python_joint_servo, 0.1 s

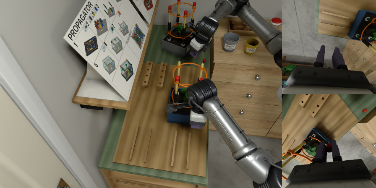R joints 124 61 -104 117 97 -101 104, 453 -334 300, 16 -21 -97, -78 -62 0, 18. L joints 107 23 -84 85 106 -104 51, 537 75 326, -2 0 -100, -26 -97 1, 24. Torso joints 252. Base. Camera 726 545 1093, 1 -63 -77, -100 7 -7
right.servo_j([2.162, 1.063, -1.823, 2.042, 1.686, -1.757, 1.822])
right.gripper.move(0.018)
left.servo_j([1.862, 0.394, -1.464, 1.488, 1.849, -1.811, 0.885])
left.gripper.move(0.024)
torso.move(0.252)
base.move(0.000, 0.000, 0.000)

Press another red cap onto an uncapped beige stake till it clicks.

right.servo_j([2.214, 0.957, -1.794, 2.016, 1.777, -1.776, 1.858])
right.gripper.move(0.000)
left.servo_j([1.862, 0.394, -1.464, 1.487, 1.850, -1.812, 0.885])
